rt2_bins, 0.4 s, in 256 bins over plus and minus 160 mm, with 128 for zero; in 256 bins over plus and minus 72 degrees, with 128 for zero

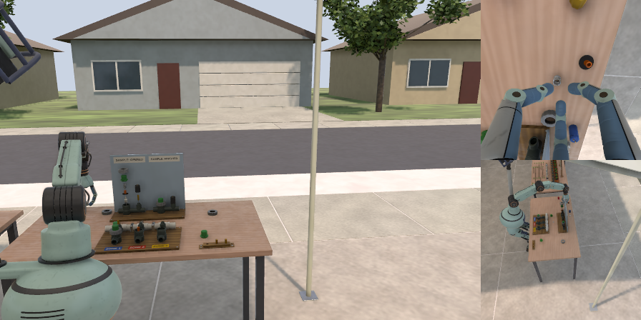R 622 162 50, -1 -1 -100, 90 -44 -1, 27, tips 0 -22 147, 19 11 146, -19 11 147. Base. Camera -1206 -464 685, 97 -8 -23, -9 -100 -1

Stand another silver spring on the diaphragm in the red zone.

0 129 128 126 128 128 128 206 128 128 128 128 128 128 128 128 128 128 128 128
